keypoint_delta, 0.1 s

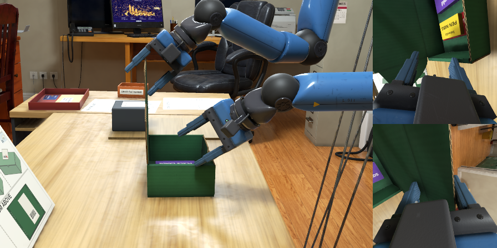R -104 193 1121, -72 69 -6, -69 -72 -5, 66. L 21 308 962, -74 60 32, 50 79 -35, 62. Base. Camera 421, 1 26 97, 100 -2 0

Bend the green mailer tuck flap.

R499500500478477498523524501 L502507500506506498499501502 B500500500
